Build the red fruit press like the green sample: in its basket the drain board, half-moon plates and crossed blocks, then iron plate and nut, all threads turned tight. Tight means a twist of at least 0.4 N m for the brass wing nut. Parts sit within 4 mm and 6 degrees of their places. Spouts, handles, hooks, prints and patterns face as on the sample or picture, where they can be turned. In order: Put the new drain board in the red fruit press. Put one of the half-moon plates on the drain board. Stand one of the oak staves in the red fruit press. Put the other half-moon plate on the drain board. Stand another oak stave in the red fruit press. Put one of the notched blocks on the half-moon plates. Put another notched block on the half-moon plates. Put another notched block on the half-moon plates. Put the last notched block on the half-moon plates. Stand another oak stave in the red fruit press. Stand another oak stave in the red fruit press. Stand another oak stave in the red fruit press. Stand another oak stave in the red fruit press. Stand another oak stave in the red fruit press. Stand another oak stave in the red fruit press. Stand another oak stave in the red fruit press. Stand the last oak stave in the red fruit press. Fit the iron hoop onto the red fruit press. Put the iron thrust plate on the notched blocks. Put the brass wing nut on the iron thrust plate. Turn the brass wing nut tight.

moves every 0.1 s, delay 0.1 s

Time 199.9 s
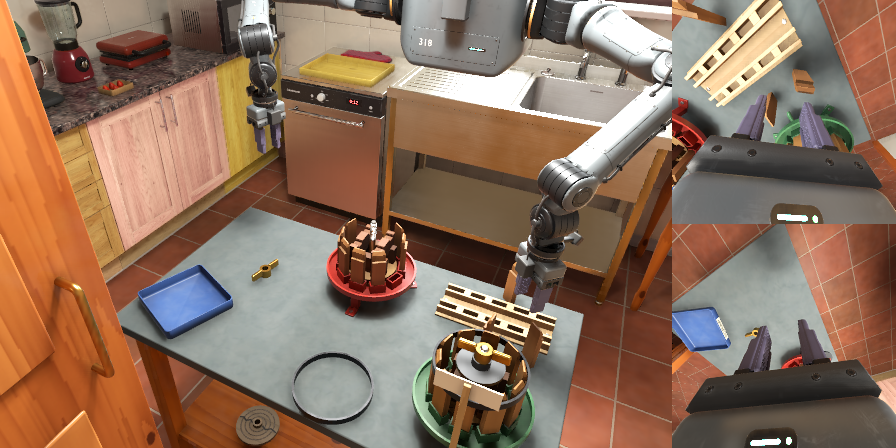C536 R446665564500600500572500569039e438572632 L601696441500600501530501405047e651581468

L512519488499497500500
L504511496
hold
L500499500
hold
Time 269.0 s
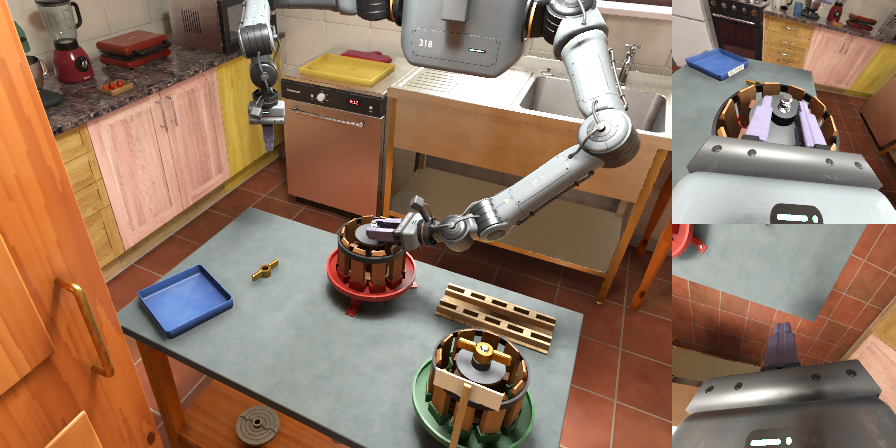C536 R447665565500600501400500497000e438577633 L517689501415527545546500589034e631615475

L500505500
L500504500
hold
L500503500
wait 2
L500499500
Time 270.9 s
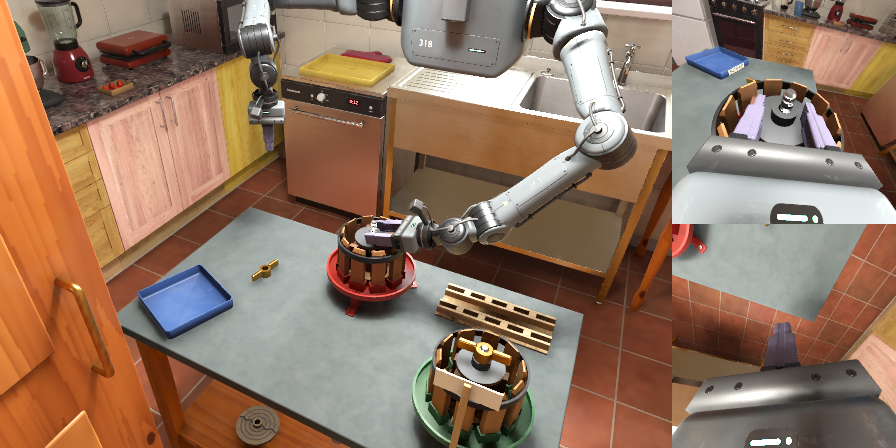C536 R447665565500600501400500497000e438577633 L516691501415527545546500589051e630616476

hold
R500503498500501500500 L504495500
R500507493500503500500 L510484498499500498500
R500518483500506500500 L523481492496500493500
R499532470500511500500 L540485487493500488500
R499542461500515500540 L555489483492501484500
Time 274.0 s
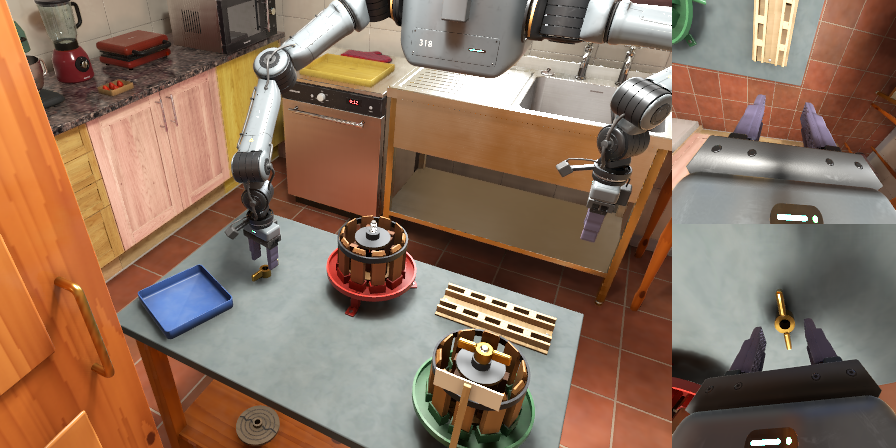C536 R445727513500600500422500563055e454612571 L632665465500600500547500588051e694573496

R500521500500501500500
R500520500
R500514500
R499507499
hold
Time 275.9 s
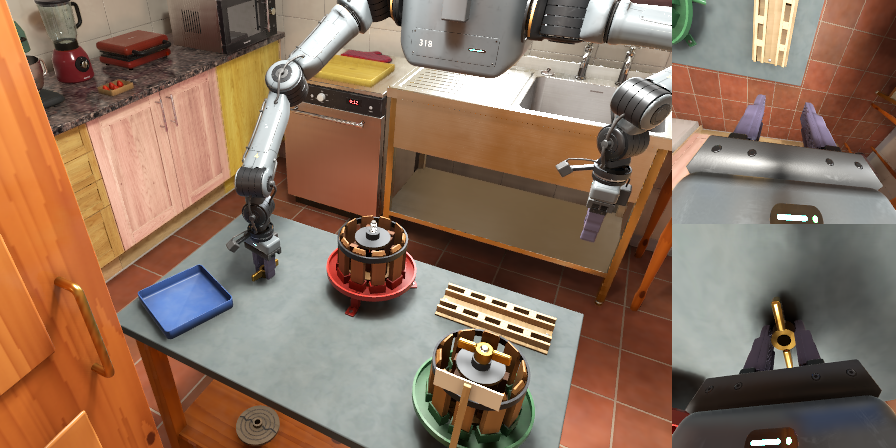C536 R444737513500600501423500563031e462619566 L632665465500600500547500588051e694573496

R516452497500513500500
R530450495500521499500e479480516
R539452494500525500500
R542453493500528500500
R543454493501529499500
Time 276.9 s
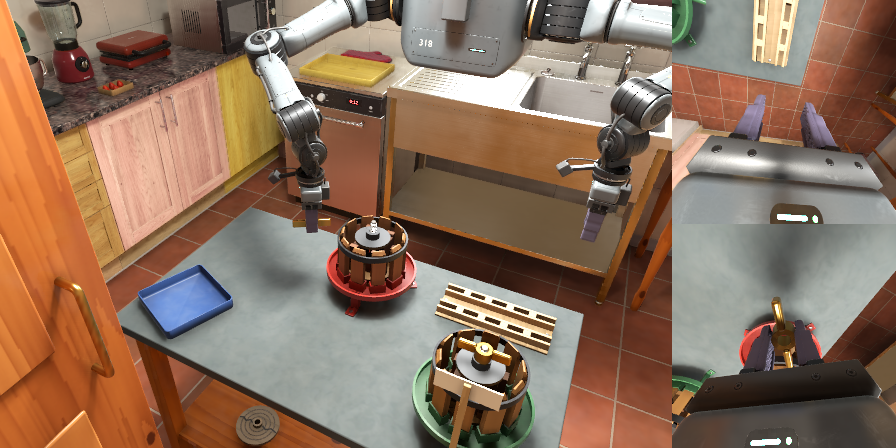C536 R481690507500600499496501600031e449599568 L632665465500600500547500588051e694573496

R555470491501536500500e519466462
R555473492501536500500e524466462
R550477492501534499500e527466464
R543484493500530499500e526471470
R527501496500519500500e521485479
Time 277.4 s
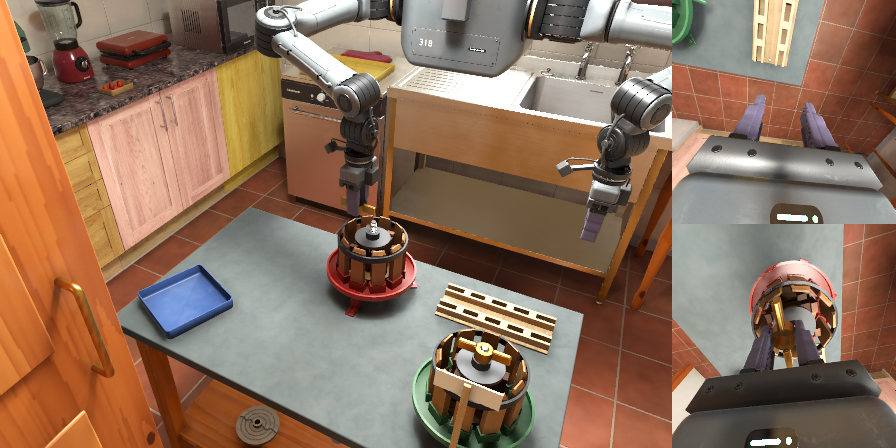C536 R510675502500600500558500582031e460580549 L632665465500600500547500588051e694573496

R513516498500509500500e512501490
R504518499e506510496
R501513500e502508499
R500506499e500502500
hold
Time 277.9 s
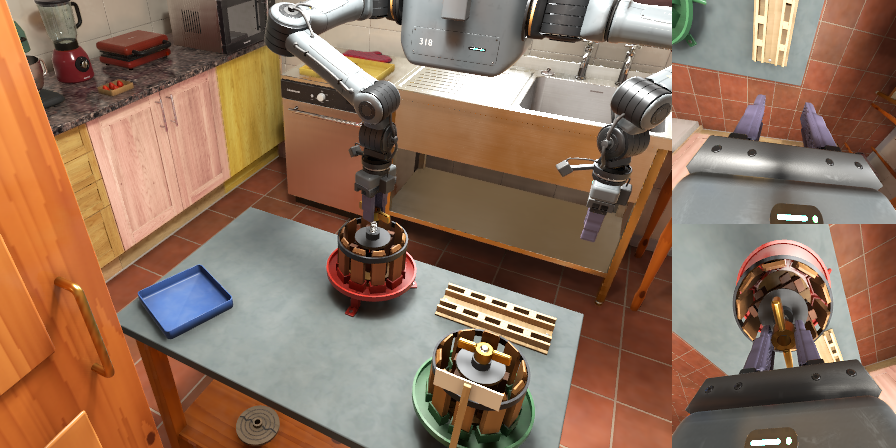C536 R518680501500600500572500569031e466579543 L632665465500600500547500588051e693573496

hold
hold
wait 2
R500502500500501500500
R499504501
R499504501
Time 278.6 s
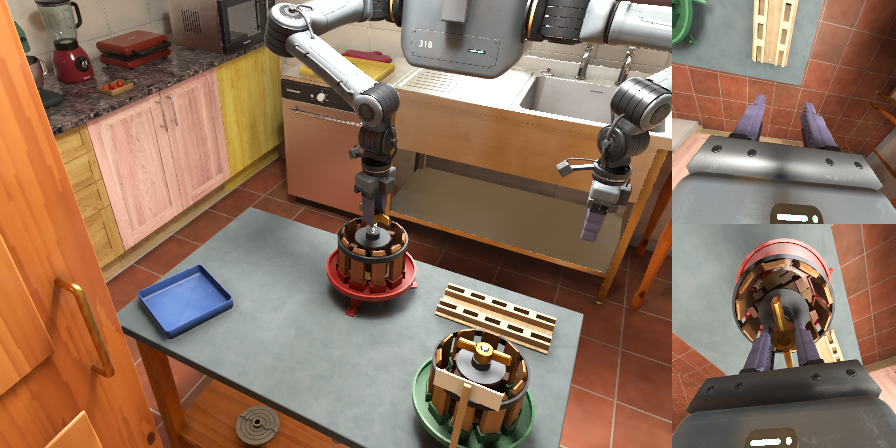C536 R517681501501600500572500569031e466580543 L632665465500600500547500588051e694574496

R499503500
R500504499
R501504500
R501504500
R500504500
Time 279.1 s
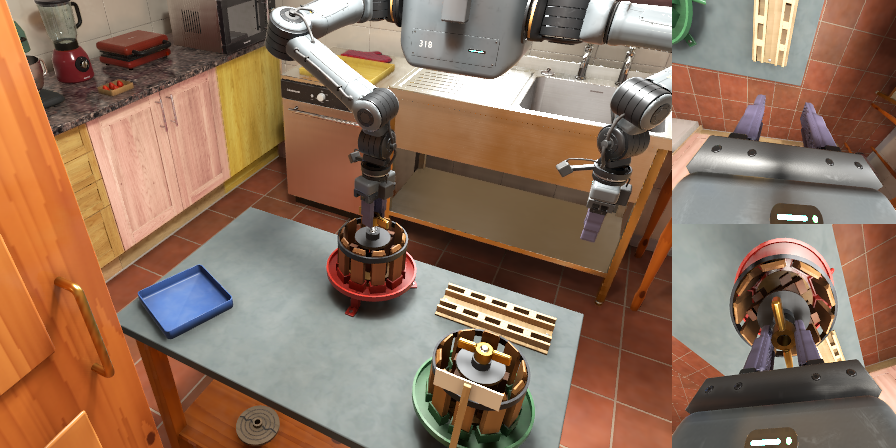C536 R517684501501600500573500569031e466581543 L632665465500600500547500588051e694574496

R500504500
R499504500
R500499500
hold
hold
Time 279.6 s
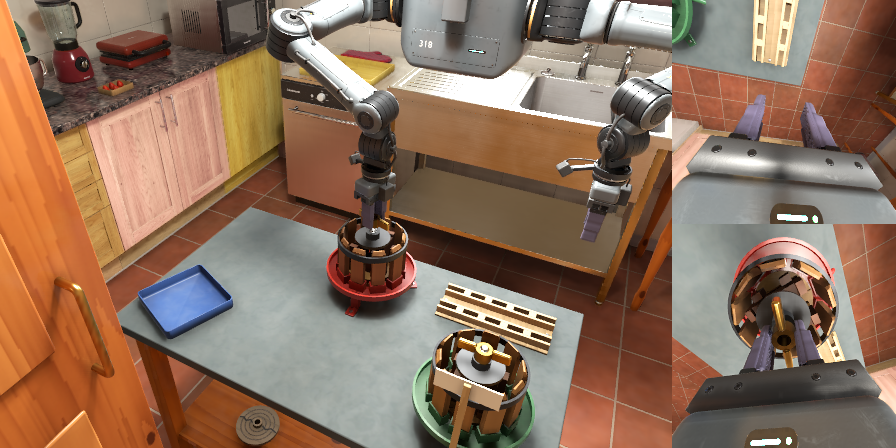C536 R517685501500600500573500569031e467582542 L632665465500600500547500588051e694574496

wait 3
R499500500
R499501500500503499500
R499501500500516499500
R499501500500531499500
R499501500500538499500
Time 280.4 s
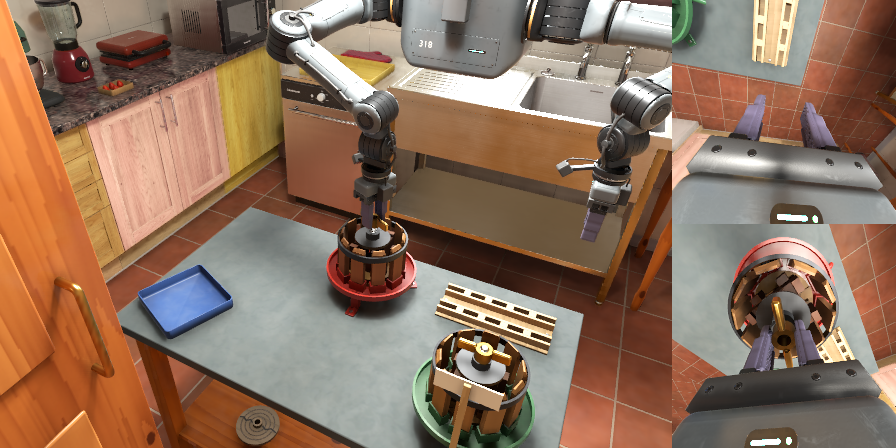C536 R517685501500600500583500556031e466583543 L632665465500600500547500588051e694574496

R499501500500539499500e498509503
R499501500500538499500
R499501500500536499500
R499501500500523499500
hold
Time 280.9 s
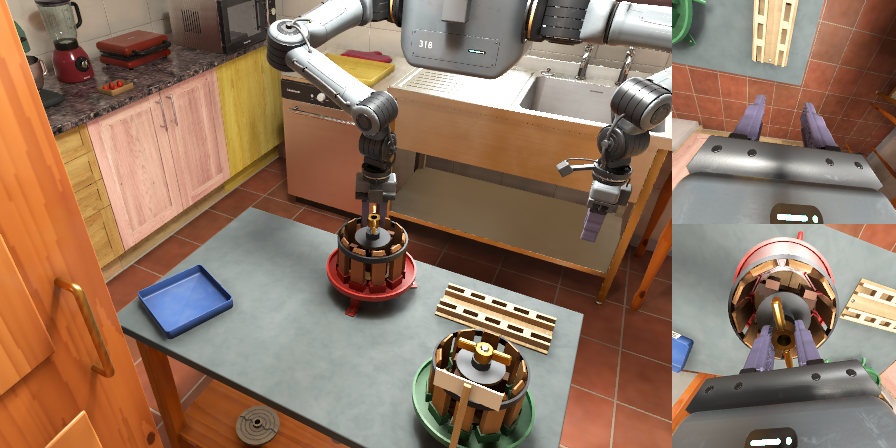C536 R517685501500600499600500491031e465588545 L632665465500600500547500588051e694574496

hold
hold
R500499500500500500500
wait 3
R500500500500500500540
R500500500500500500540
R500500500500500500540
R500500500500500500540
R500500500500500500540
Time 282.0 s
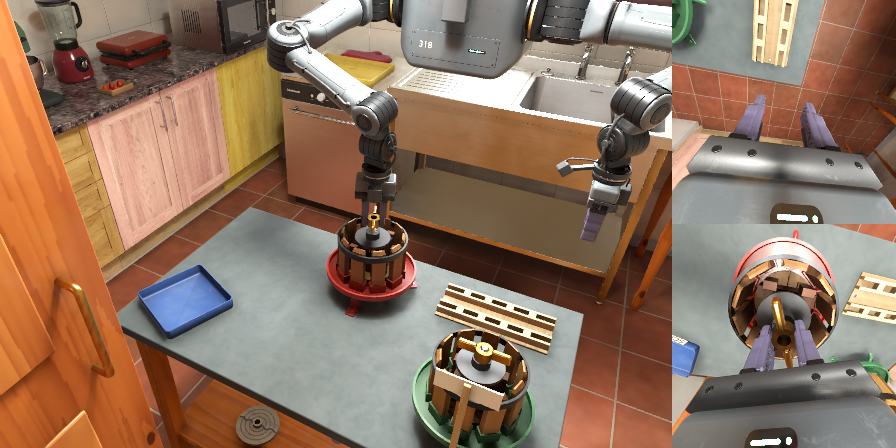C536 R517685501500600499599500489031e465589545 L632665465500600500547500588051e694574496

R500500500500500500540
R500500500500500500535
hold
hold
hold
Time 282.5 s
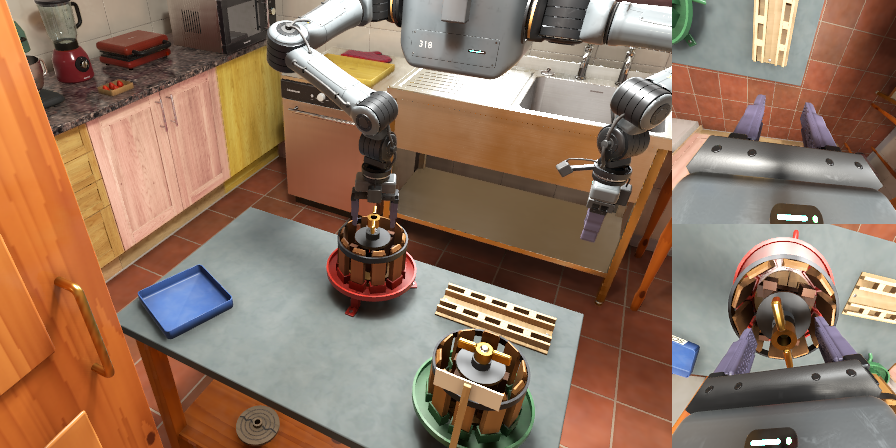C536 R517685501500600499599500488089e465589545 L632665465500600500547500588051e694574496

R499499500
R496498500
R494497499
R493498496
R493500491
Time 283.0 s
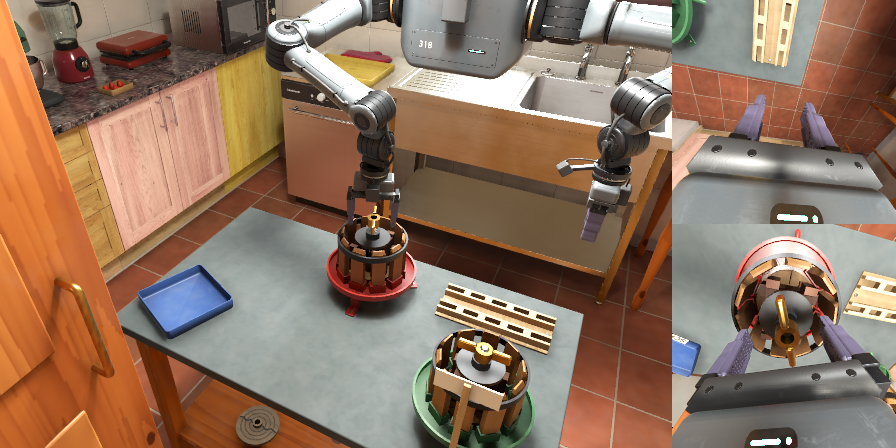C536 R516684501500600499599500489094e464588545 L632665465500600500547500588051e694574496

R490500485
R484500482
R474500483
R466501491
R464501505
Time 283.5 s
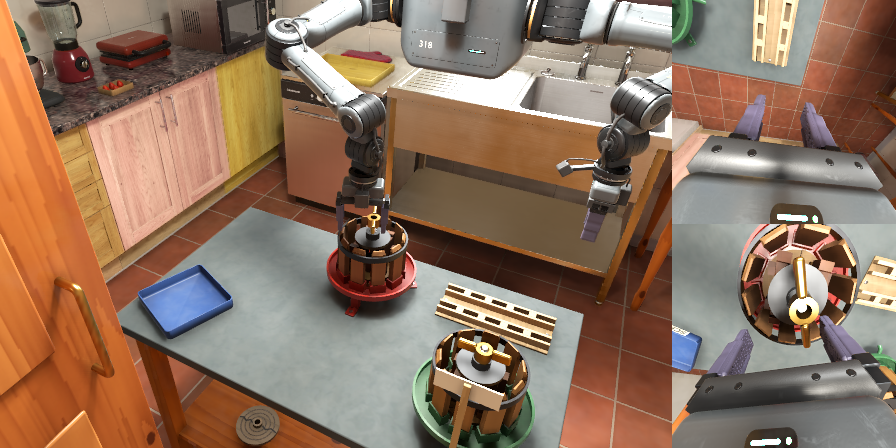C536 R508684493500600500599500489094e464588545 L632665465500600500547500588051e694574496

R468500518e476494523
R479500530e476495525
R494501536e480498523
R510502536
R523501528
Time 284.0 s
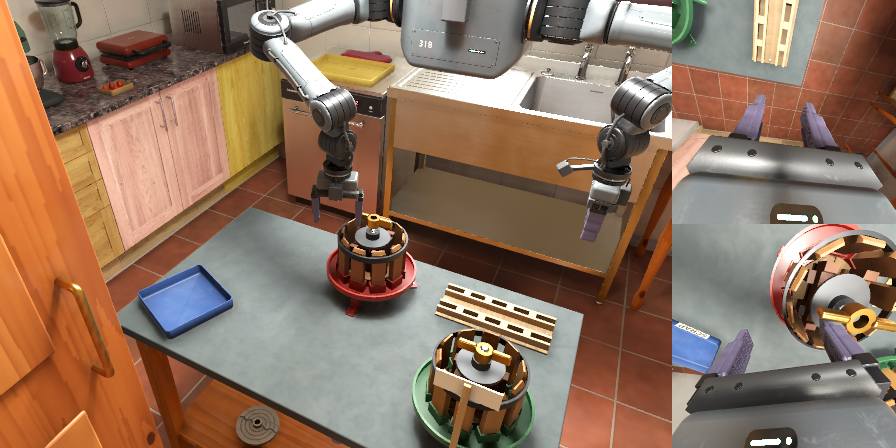C536 R495685504500600499599500488094e453586557 L632665465500600500547500588051e694574496

R533500515
R537500501
R535501486
R526501474
R511500465e522498478
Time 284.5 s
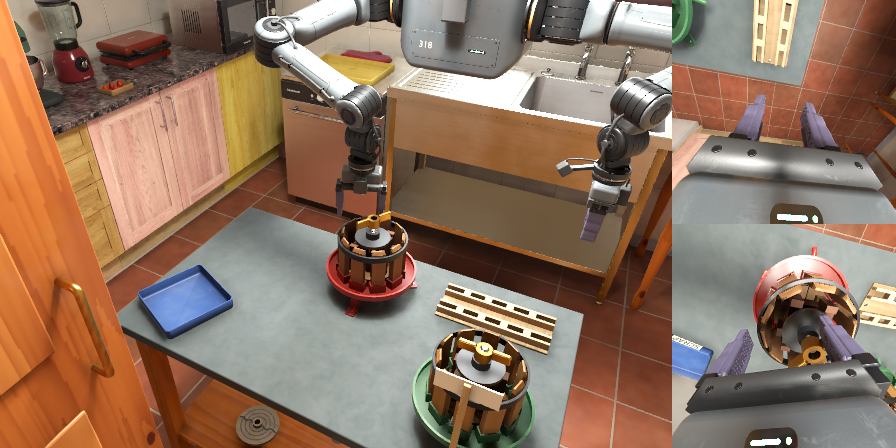C536 R511685509500600499599500488094e458589552 L632665465500600500547500588051e694574496

R496500463e515494485
R481500468
R470500479
R463500494
R464501509
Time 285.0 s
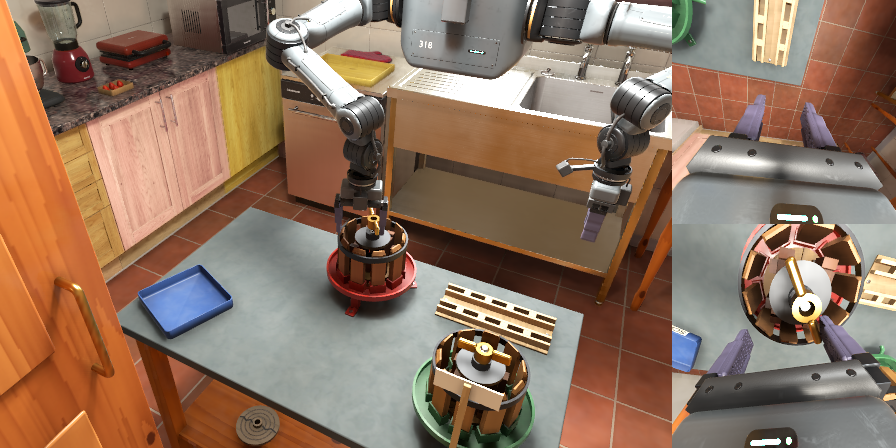C536 R507685493500600500599500489094e464588545 L632665465500600500547500588051e694574496

R471501523
R484501532
R499501537e482498521
R513501534e489500514
R526500525e500503501
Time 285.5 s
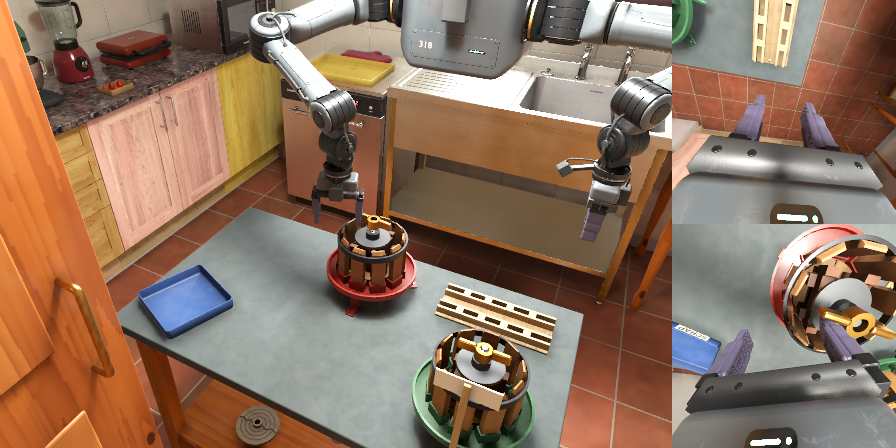C536 R496686505500600499599500488094e453587557 L632665465500600500547500588051e694574496

R535500512e510506489
R537501496e519504478
R533501482
R521500470
R508500465
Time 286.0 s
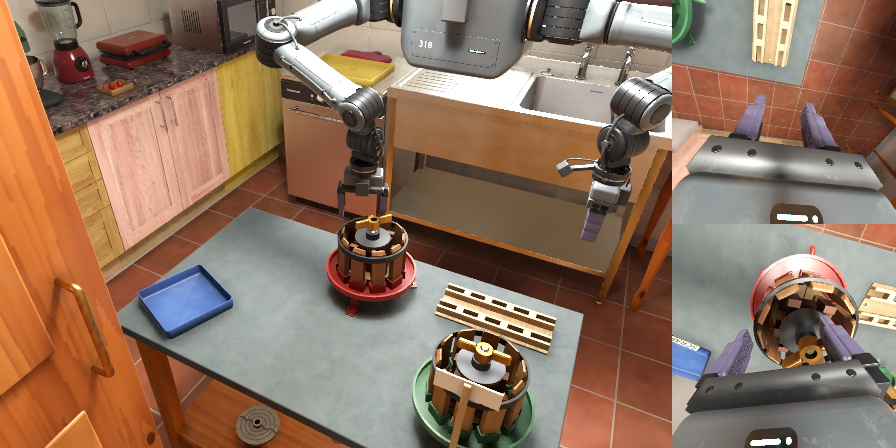C536 R512686508500600499599500488094e459589550 L632665465500600500547500588051e694574496

R492501465
R478501471
R467500483
R463500497
R465500513e477494521
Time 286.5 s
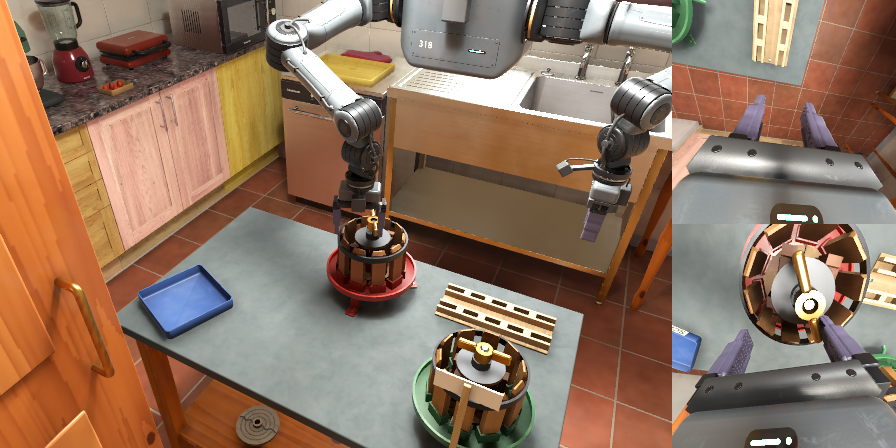C536 R506686493500600500599500489094e464588546 L632665465500600500547500588051e694574496

R474500526e474494526
R488501535e477497525
R503501537
R518501531
R529501521
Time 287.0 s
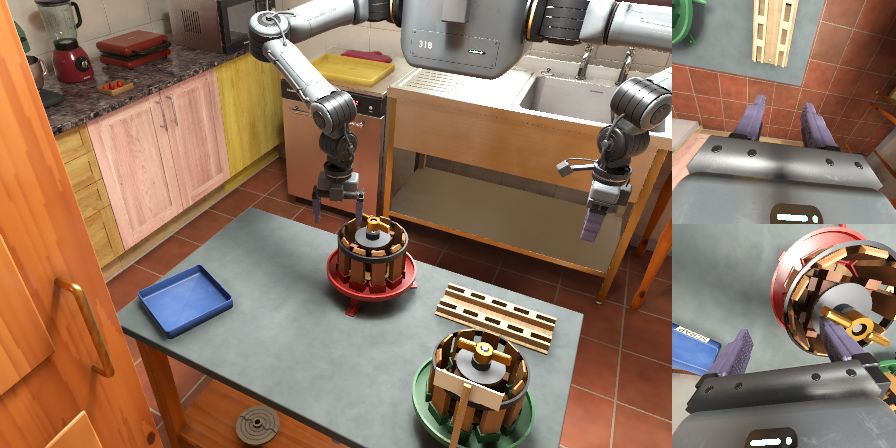C536 R496686507500600499599500488094e453587558 L632665465500600500547500588051e694574496

R536501507
R536501493
R531501478
R518500468e524499476
R502500463e518494482
